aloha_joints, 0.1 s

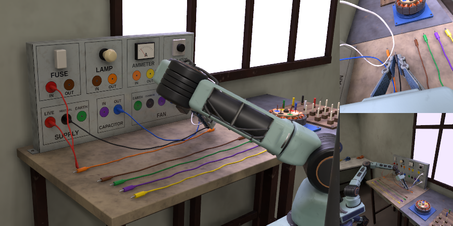R joints -43 64 -79 88 25 52 61, 597 -200 56, 7 -70 -71, -100 -9 -1, 10. Torso joints 220. Base. Camera -421 831 504, 74 -62 -28, -64 -77 2
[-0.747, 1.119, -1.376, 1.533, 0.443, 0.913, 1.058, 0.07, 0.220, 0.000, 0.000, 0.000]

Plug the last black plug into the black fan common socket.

[-0.807, 1.033, -1.384, 1.622, 0.443, 0.795, 0.905, 0.00, 0.220, 0.000, 0.000, 0.000]
